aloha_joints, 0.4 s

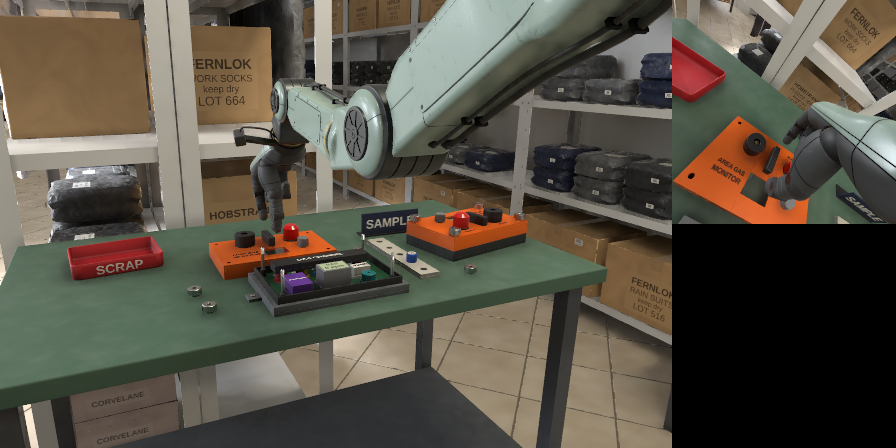R joints -3 52 47 0 -62 -1, 888 61 84, 0 0 -100, 100 6 0, 43, tips 19 13 149, 20 99 150, 8 52 89, -13 48 80. Torso joints 661. Base. Camera -110 280 367, 90 -32 -28, -34 -94 0
[-0.050, 0.914, 0.815, 0.007, -1.083, -0.014, 0.37, 0.019, 0.013, 0.149, 0.020, 0.099, 0.150, 0.008, 0.052, 0.089, -0.013, 0.048, 0.080, 0.661, 0.000, 0.000, 0.000]

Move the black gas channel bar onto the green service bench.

[-0.050, 0.926, 0.786, 0.008, -1.071, -0.015, 0.38, 0.019, 0.014, 0.149, 0.020, 0.099, 0.150, 0.008, 0.052, 0.089, -0.013, 0.048, 0.080, 0.661, 0.004, 0.000, 0.000]
